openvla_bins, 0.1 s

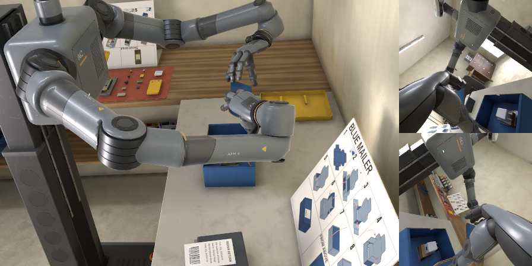R 109 -33 1208, 5 36 93, -59 -74 32, 96, tips 17 -13 122, 29 105 124, 6 107 125, -18 107 121. L 136 -166 1409, -7 100 0, 71 5 71, 96, tips 17 13 121, 29 -104 124, 6 -107 125, -18 -107 121. Base. Camera 1686, -10 -83 -55

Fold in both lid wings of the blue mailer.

127 134 133 123 130 127 255 128 128 128 128 128 128 128 128 128 128 128 128 127 135 131 132 130 126 255 128 128 128 128 128 128 128 128 128 128 128 128 128 128 128
